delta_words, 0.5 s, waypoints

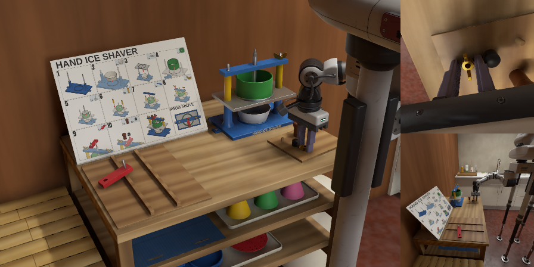R 285 718 1249, 0 100 1, -57 -1 82, 23. Camera 740, -1 47 88, 100 2 0

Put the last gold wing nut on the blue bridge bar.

R right 0 tipaway 0 close 23
